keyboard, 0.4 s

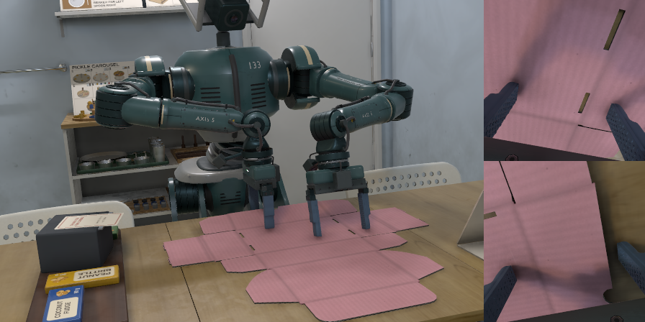R 20 382 1179, 1 100 -4, -24 4 97, 110. L 180 382 1075, 6 97 -24, 97 0 25, 96. Base. Camera 398, -1 21 98, 100 6 0

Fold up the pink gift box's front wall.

R> d6 s19 q1 L> x1
